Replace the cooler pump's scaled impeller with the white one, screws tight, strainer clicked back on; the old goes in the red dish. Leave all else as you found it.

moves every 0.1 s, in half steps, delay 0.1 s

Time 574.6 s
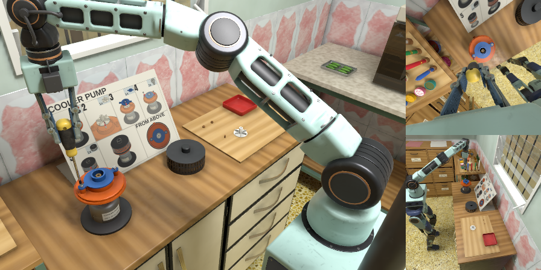C536 R423614404500600500597500525031e511558404

R502498501500608500500
R499500502500608500500
R499500502500608500500
R500498503499608502500
R500498503500602503500
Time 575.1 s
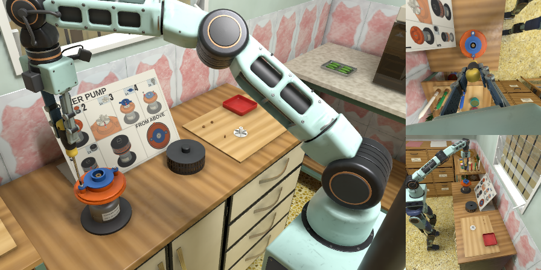C536 R423614404500600500572500431031e511556401

R502500501500562500500
R501500498500522500500
R500500500
hold
hold
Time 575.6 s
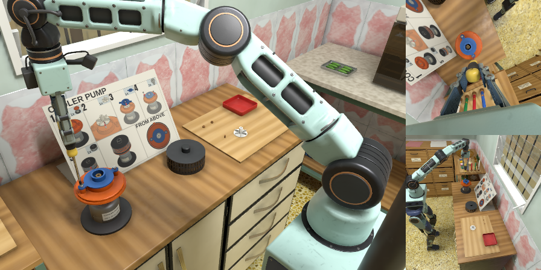C536 R424614404500600500550500414031e511555400

R500508500
R502516501500494500500
R502512501500456500500
R498508499500414497500
R498508499500396497500
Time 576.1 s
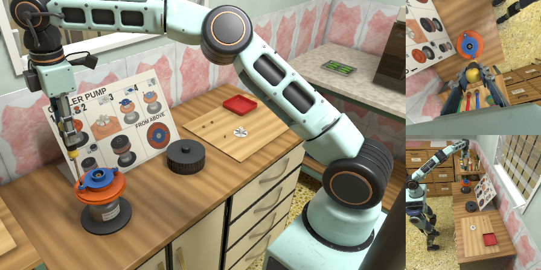C536 R424616404500600500575500434031e511556402

R500508497501392498500
R501508498500390500500
R500508500500388497500
R500508500500390497500
R500508500500390497500
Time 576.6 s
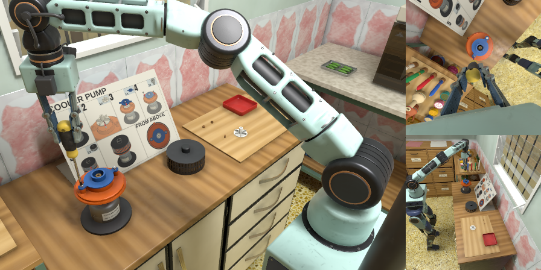C536 R424615403500600500596500529031e511558404

R502508501501390498500
R502508501500390500500
R502508501498392499500
R500508503500388497500
R499508502501390498500
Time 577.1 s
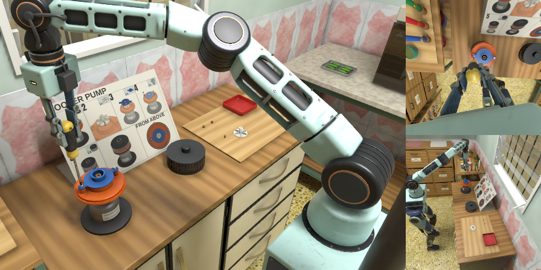C536 R424615403500600500526500597031e511560407

R500508503501388498500
R500508503498390499500
R499508504498392499500
R499508502500390500500
R499508502501390498500
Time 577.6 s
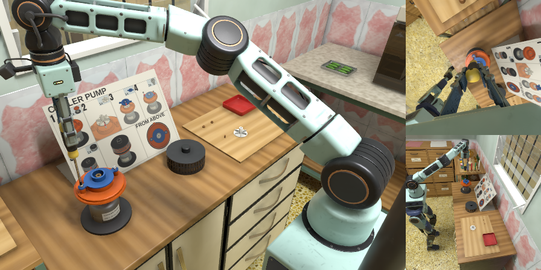C536 R425615404500600500432500573031e511563409

R498508503501388498500
R498508503498390499500
R498508503498392499500
R496508502498390499500
R496506502498392499500
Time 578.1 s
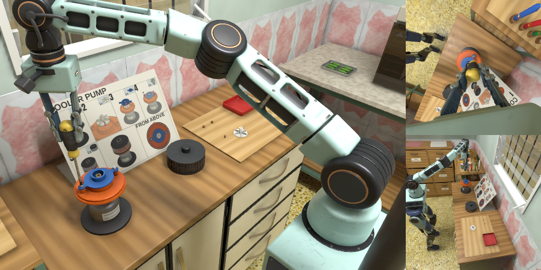C536 R425615405500600500402500479031e510566410

R497504500498400499500e495518507
R497504500500434500500
R498504499500474500500
hold
hold
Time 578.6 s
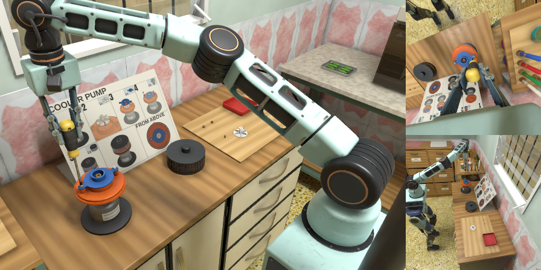C536 R424615405500600501424500436031e509568411

R499498502
R499492502497508500500
R500490500499546502500
R501494498499586502500
R501498498500602500500
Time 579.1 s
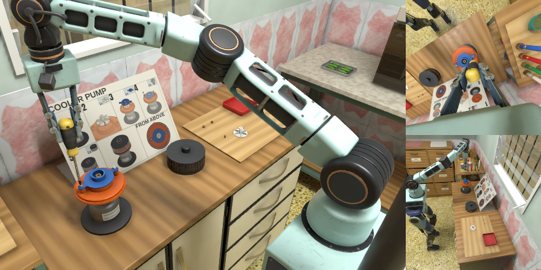C536 R424614405500600500407500464031e510567410

R501500498500606500500
R502500497499608502500
R503500500500608503500
R501498498499608502500
R500500497500608500500
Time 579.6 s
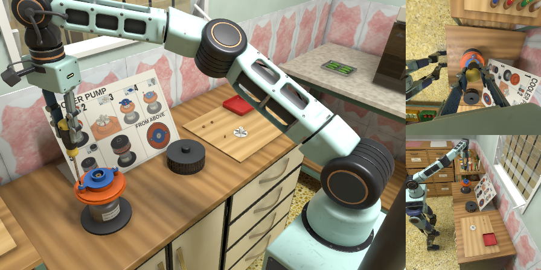C536 R425614404500600500420500560031e511564409

R500500497500608500500
R500500497499608502500
R498498499499610502500
R500498500499610502500
R498500499500606500500
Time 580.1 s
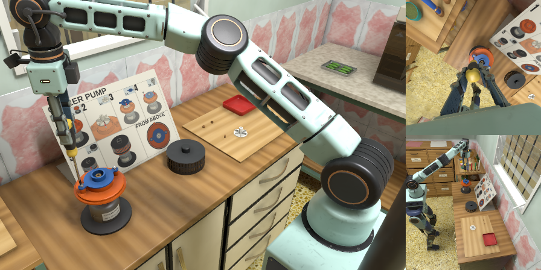C536 R424614403500600500509500600031e511561407

R499500502500608500500
R497500500502608501500
R498498499500608503500
R498498499499608502500
R499500502499608502500
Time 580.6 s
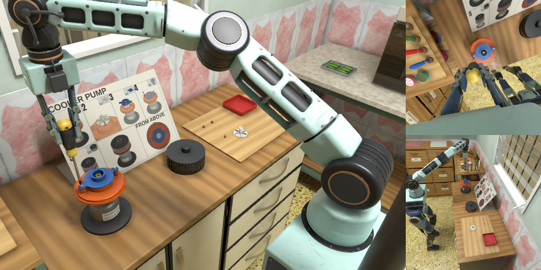C536 R424614403500600500590500544031e511558404

R499500502500606500500
R500500503500608500500
R499498502499610502500
R499500502499610502500e500496497
R502500501499608502500
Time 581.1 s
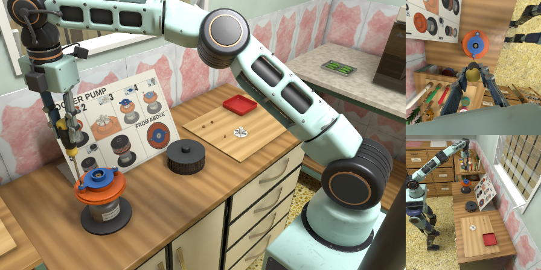C536 R424614404500600500585500448031e511557402

R500500503500602500500
R500498503500564500500
hold
hold
R501500498500500500500
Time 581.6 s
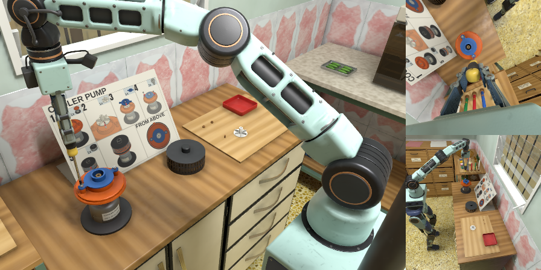C536 R424614404500600500550500414031e511556401

R501500498
hold
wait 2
R501500498
R501508498
R500514497500494500500
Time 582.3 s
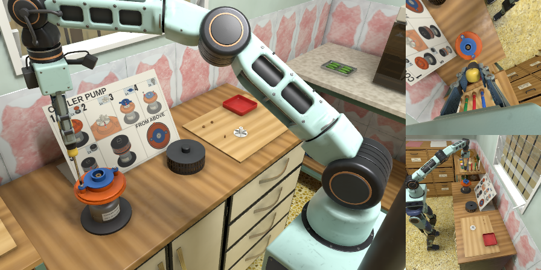C536 R424615404500600500550500414031e511555401

R500512497500456500500
R500508497500414497500
R500508497498394496500
R500508500498392496500
R501508498498390499500
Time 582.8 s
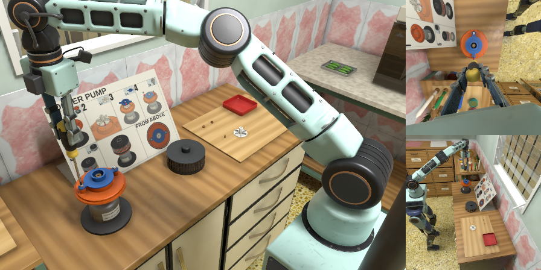C536 R424615404500600501595500468031e511557403

R501508498498390499500
R501508498500388497500
R501508498500390497500
R501508498500392497500
R500508500500390497500
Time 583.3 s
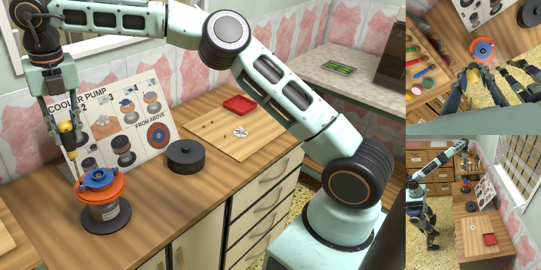C536 R424615403499600501576500565031e511559406

R502508501498390496500
R502508501497392498500
R502508501498390499500
R500508500498390499500
R499508502500390497500
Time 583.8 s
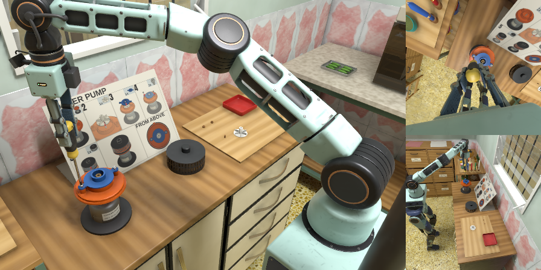C536 R425615403500600501486499599031e511562408

R499508502500390497500
R499508502498390499500
R499508502498388499500
R499508502498390499500
R496508502498388499500
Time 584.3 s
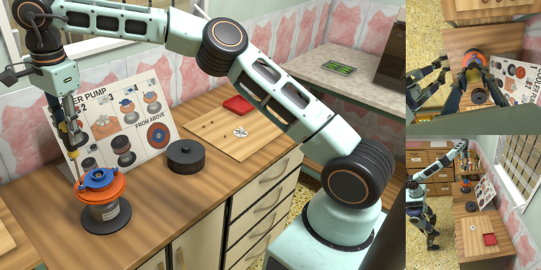C536 R425615404500600501408499539031e511564410

R496508502497390498500
R496508502497390498500
R497506500498392499500
R497504500498398499500
R498504499498434499500
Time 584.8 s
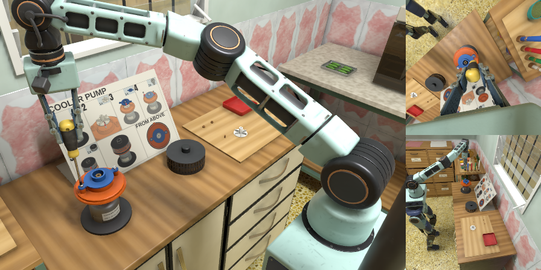C536 R425615405500600501417500444031e510567411

R498504499
hold
R498504499497498500500
hold
hold
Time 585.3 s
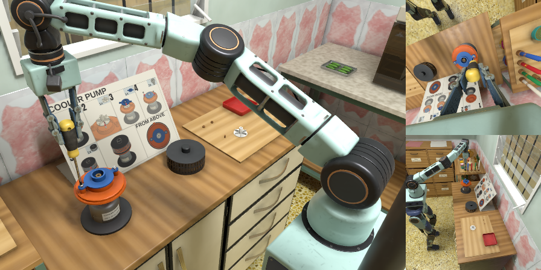C536 R424615405500600501423500436031e509567411

R498498499
R498490499497508500500
R498490499497546500500
R501494498499586502500e502498501
R503500500502602501500
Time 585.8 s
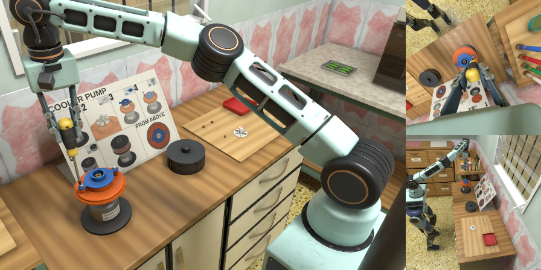C536 R424614404500600500407500464031e509567410

R503500500500608500500
R501498498499608502500
R501498498499608502500
R501500498500610500500
R500500497500610500500
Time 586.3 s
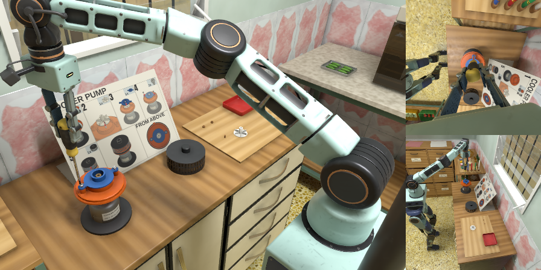C536 R425614404500600500420501561031e510564409

R500500497500608503500
R501500498500608503500
R500500500499606502500
R497498500500608500500
R498498499500608500500
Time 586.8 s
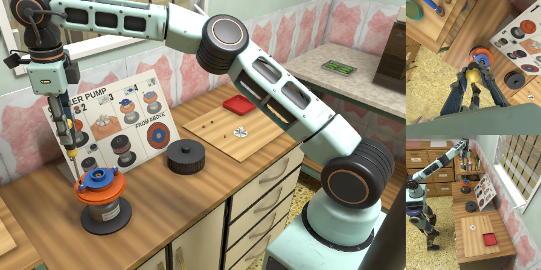C536 R424614404500600500509500600031e511561407

R500500497499610502500
R500500500499610502500
R499500502500608500500
R497500500500608500500
R497500500502608501500
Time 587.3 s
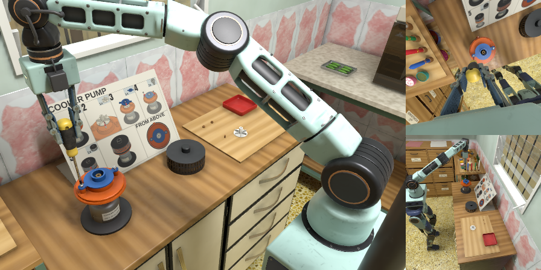C536 R424614403500600500589500545031e511559405

R499498502500610503500
R500498500499610502500
R500498503499610502500
R499500502499608502500
R502500501499606502500
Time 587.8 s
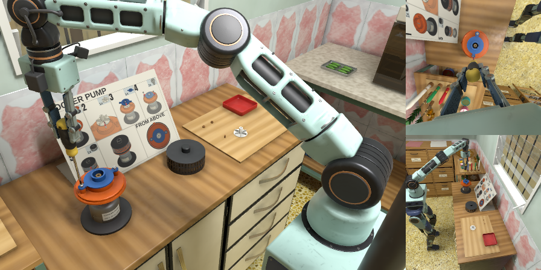C536 R424614404500600500585500447031e511556402

R502498501500600500500
R502498501500562500500
R500500500500522500500
R500500500
R500500500500500500500
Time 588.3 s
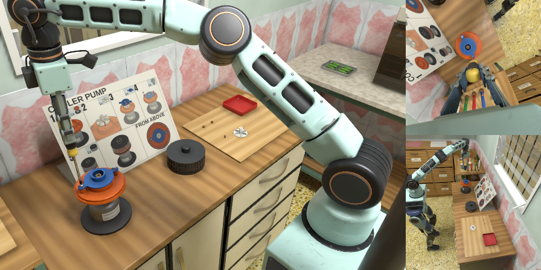C536 R424614404500600500550500414031e511555401

R500500500
R500500500
R499508502
R499514502500492500500e500508510
R500512500500456500500
R500508500498416499500
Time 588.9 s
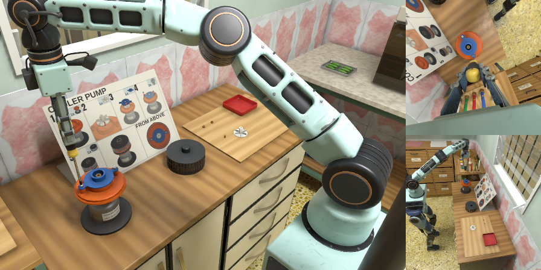C536 R424615404500600501555501417031e511556402

R498508499500396497500
R498508499500394497500
R501508498500392497500
R501508498498390499500
R500508500500392497500
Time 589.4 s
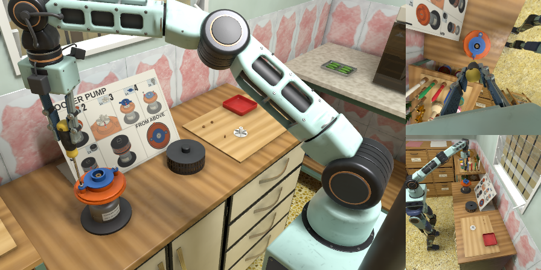C536 R424615404500600501600500497031e511558405

R500508500500390497500
R500508500500390497500
R502508501498394499500
R502508501498392499500
R502508501501390498500
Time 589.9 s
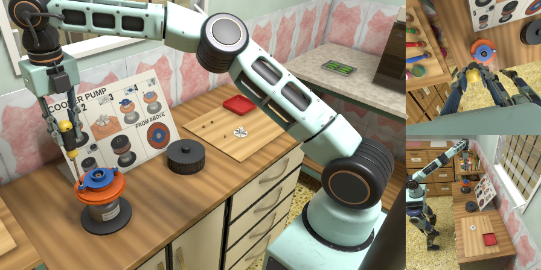C536 R424615403500600500556500583031e511561407

R500508503501392498500
R500508503500394497500
R499508504498394499500
R499508502498390499500
R499508502500390500500
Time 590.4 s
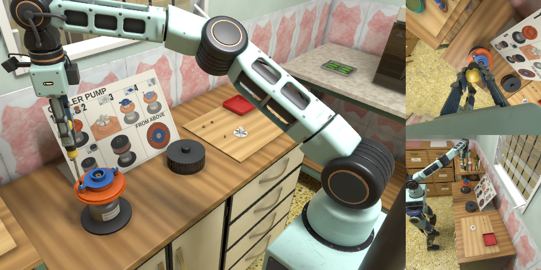C536 R425615404500600500460500592031e511563409

R496506502501392498500
R496506502500392500500
R496506502498392499500
R496506502500392500500
R496506502500390500500
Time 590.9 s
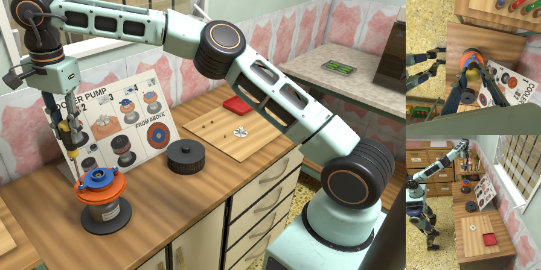C536 R425615404500600500401500515031e509566410

R496506502500392500500
R496506502498390499500
R496500499500392500500
R496492499500392500500
R496484499500392500500
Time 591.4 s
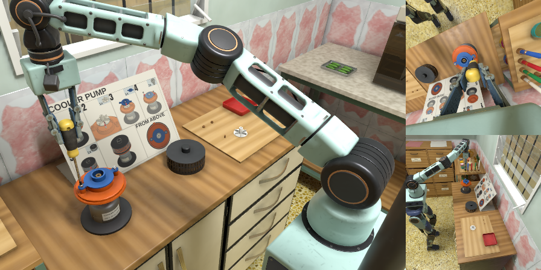C536 R424615405500600501435501424031e508568410

R498480499500402500500
R500488500500438500500
hold
R500500500
hold
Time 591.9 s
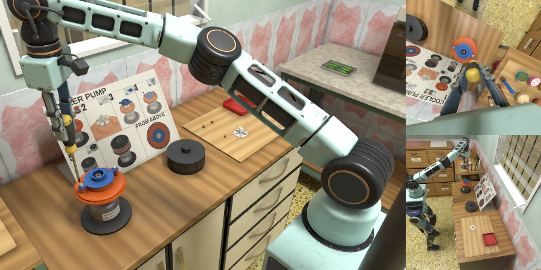C536 R423612405500600500487500401031e508568409

hold
hold
R503486502501508498500
R508474506501518498500
R516480512504538498500
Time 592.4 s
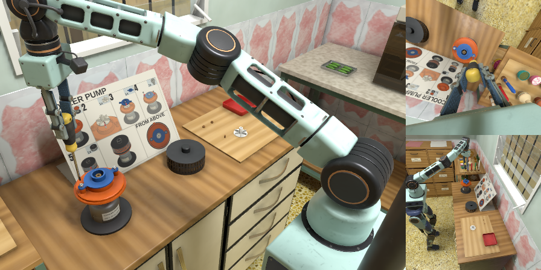C536 R424609405501600500481500402031e508567407

R528498520508560496500e511496515
R535506527511580495500e520484517
R540506531513592495500e525476513
R543504529515596496500e527468507
R542506530516596499500e528468505
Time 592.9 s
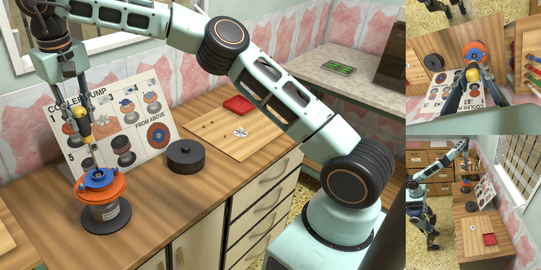C536 R434610412508599509420512441031e513561411

R543506533519596501500
R546506533520596502500
R549510535522594503500
R555514540524594505500
R566520549527594507500
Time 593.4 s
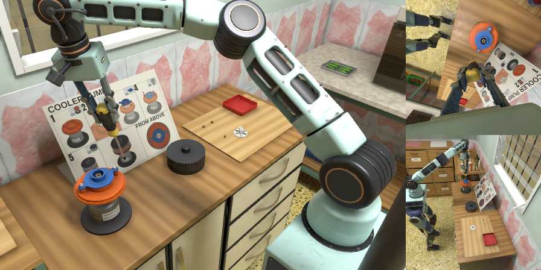C536 R446613422518597517405512529031e522554414

R574524555529590508500
R581528563527586510500
R582532564526580511500
R587534564527578510500
R585532563527572510500
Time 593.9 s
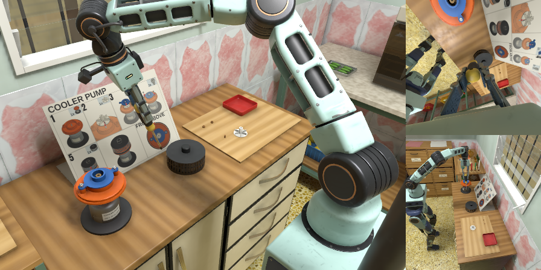C536 R468621439526593525455488589031e537545418

R582532561528570513500
R585534563531570515500
R587534564533572516500
R585534563533570516500
R583532562533568516500
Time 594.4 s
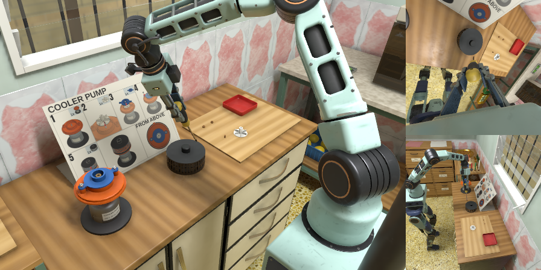C536 R491631456533589532521460589031e549538417

R584534565534568517500e526490501
R586534566536568518500e525494503
R585534563538566520500e520496502
R585532563539566521500
R587532564541566522500
